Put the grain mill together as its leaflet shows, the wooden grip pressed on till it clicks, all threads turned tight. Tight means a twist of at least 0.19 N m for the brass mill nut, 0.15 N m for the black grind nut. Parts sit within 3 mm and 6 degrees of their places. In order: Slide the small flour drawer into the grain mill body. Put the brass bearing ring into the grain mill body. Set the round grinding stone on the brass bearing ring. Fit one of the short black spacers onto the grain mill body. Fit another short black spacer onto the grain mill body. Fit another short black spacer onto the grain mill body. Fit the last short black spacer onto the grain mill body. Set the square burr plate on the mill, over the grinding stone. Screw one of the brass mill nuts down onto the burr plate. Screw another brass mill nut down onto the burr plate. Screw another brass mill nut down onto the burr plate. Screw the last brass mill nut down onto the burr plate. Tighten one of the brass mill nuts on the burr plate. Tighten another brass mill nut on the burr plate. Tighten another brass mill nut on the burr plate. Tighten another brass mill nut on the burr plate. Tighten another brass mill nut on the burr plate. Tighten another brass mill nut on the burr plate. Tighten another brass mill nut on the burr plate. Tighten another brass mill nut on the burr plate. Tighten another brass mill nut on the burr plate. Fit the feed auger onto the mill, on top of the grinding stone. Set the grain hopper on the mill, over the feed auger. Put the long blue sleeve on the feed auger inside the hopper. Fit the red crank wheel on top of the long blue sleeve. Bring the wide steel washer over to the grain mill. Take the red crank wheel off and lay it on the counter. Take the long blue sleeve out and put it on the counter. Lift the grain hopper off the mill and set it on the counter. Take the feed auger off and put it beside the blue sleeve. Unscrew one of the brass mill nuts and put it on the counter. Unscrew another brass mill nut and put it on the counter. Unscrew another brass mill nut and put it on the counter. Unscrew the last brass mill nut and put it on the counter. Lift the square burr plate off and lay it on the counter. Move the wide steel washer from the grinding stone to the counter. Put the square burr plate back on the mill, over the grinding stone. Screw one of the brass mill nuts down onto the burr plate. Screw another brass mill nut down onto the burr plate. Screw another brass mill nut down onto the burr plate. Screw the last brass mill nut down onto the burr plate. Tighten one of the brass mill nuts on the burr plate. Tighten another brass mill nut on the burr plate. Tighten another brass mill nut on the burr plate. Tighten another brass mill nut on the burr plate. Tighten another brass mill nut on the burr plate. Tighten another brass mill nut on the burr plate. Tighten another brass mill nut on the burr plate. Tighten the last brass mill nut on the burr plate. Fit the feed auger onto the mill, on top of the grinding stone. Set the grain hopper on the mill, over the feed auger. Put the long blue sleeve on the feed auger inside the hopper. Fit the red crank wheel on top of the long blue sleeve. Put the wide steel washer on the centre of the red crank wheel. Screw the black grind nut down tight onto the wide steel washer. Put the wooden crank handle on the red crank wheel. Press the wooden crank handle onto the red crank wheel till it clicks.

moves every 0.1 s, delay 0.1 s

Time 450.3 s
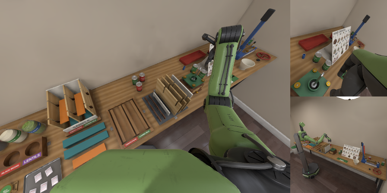C558 R600599375498600503571499570021t516522624i514574627m507543574r490540566e582598299 E500558

hold
B500500501
B500500505
B500500511
B500500517
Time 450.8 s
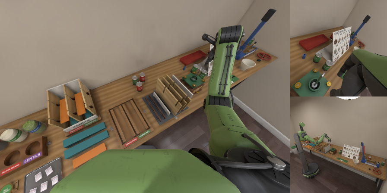C558 R600599375498600503571499570021t516522624i514574627m507543574r490540566e582598299 E500558

B500500523
R498500500 B500500529
B500500534
B500500539
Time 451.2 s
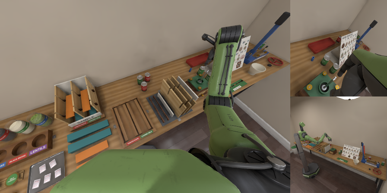C558 R600599375498600503571499570021t516522624i514574627m507543574r490540566e582598299 E500558

B500500544
R499499501 B500500549
R499499501500499500500 B500500554
B500500559
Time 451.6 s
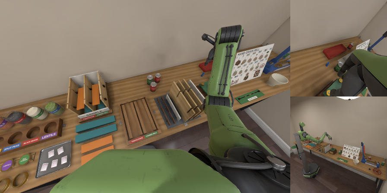C558 R599599375498600503571499570021t516522624i514574627m507543574r490540566e583598297 E500558

R499500500 B500500563
B500500566
R499500500 B500500570
B500500574
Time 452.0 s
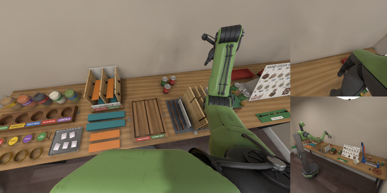C558 R599599375498600503571499571021t516522624i514574627m507543574r490540566e584598297 E500558

B500500577
B500500580
B500500582
B500500584
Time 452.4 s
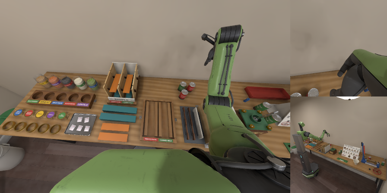C558 R599599375498600503571499571021t516522624i514574627m507543574r490540566e584598296 E500558

B500500586
B500500588
B500500588
B500500589
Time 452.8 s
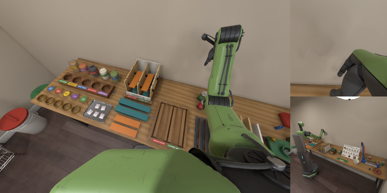C558 R599599375498600503571499571021t516522624i514574627m507543574r490540566e584598296 E500558

B500500589
B500500589
R499500500 B500500589
B500500588
